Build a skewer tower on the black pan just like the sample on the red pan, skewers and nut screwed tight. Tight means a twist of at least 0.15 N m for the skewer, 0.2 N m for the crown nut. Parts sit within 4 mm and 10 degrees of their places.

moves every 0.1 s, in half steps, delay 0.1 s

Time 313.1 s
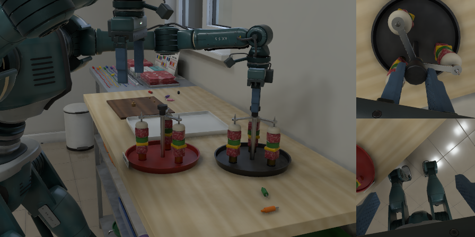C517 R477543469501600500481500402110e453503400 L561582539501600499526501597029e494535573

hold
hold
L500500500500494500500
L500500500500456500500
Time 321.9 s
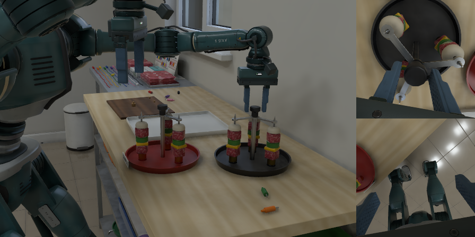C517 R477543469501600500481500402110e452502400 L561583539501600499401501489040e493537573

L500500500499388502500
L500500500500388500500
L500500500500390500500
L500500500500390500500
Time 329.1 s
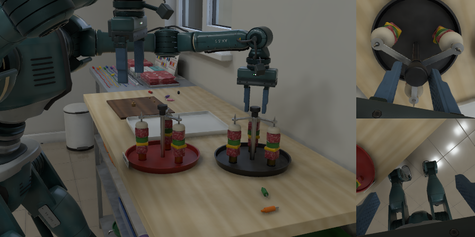C517 R477543469501600500481500402110e452502400 L561583539501600499403501525040e494537573

L500500500498400499500
L500500500498400499500
L499500502500406500500
L500500500499440502500
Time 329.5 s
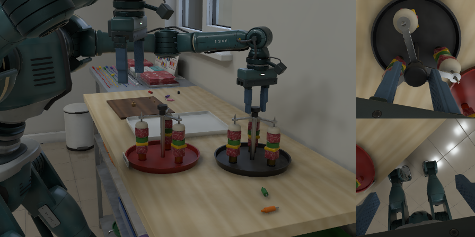C517 R477543469500600500481500402110e452502400 L561583539501600499412501453040e493538573

L500500500500478500500
hold
L500500500500500500460
hold
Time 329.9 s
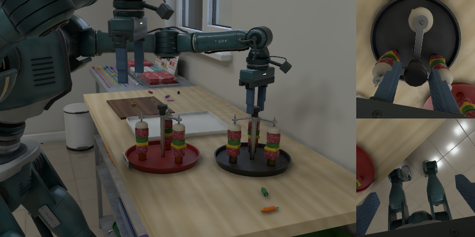C517 R477543469500600500481500402110e452502400 L561583539501600499427500431040e493538573

hold
L500500500
L500500500500508500500
L500500500500546500500
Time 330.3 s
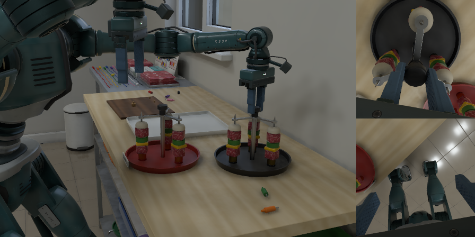C517 R477543469500600500481500402110e452502400 L561583539501600499427500431030e494538573

L500500500500588500500
L500500500500608500500
L500500500500612500500
L500500500501612498500
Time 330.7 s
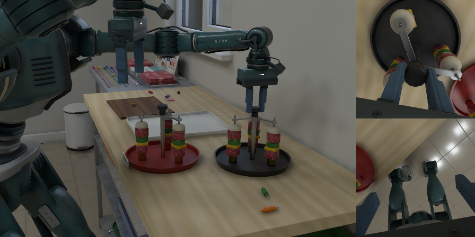C517 R477543469501600500481500402110e452502400 L561583539500600499402500478029e494537573

L500500500501612498500
L502500501501612498500
L502500501501612498500
L502500501501612498500
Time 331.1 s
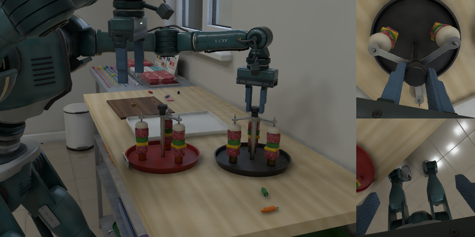C517 R477543469501600500481500402110e452502400 L561583539500600499424501565029e494536573

L502500501500606500500
L502500501500568500500
hold
hold
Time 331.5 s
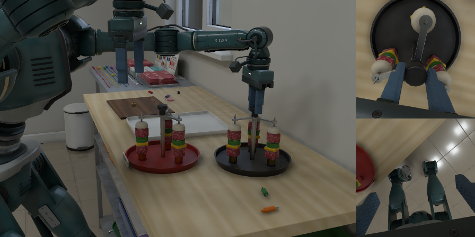C517 R477543469501600500481500402110e452502400 L561583539500600499472501596030e494536573

hold
L500500500500504500514
hold
hold
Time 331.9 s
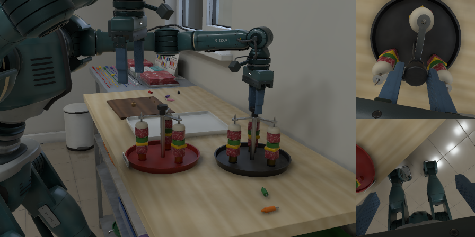C517 R477543469501600500481500402110e452502400 L561583539500600499474501597038e494536573

hold
L500494500
L500484500
L497464497
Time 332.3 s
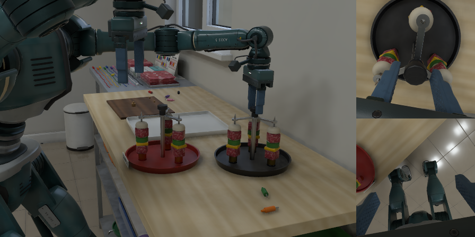C517 R477543469500600500481500402110e452502400 L561582539500600499475501597044e494536573

L493440497
L479428492500500500526
L458430486
L445440481
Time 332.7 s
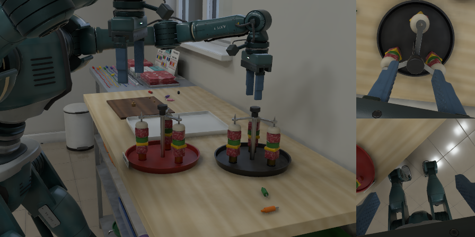C517 R477543469500600500481500402110e452502400 L557570537501600499475501597053e493531574

L440446479500500500500
L447460482e489478528
L464474488e490474520
L479486494e493482512
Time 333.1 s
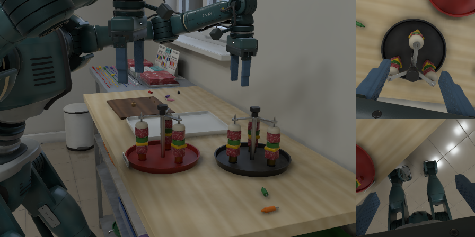C517 R477543469500600500481500402110e452502400 L546559534501600499475501597070e491526581

hold
hold
hold
hold
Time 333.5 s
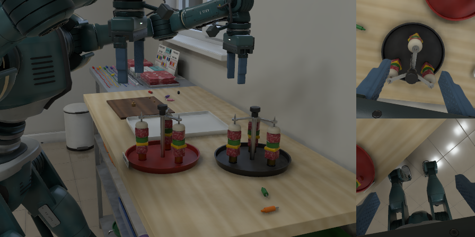C517 R477543469500600500481500402110e452502399 L544558533501600499475501597070e490524582

hold
hold
hold
hold
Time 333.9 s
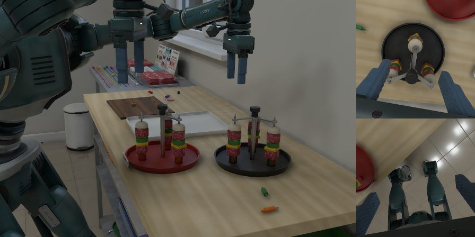C517 R477543469500600500481500402110e452502399 L544558533501600499475501597070e490524582

hold
hold
hold
hold
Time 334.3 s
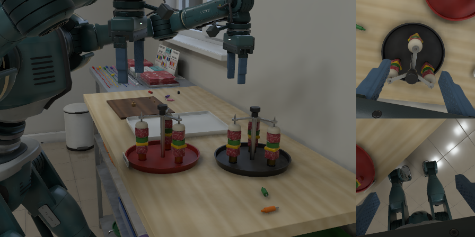C517 R477543469500600500481500402110e452502399 L544558533501600499475501597070e490524582

done
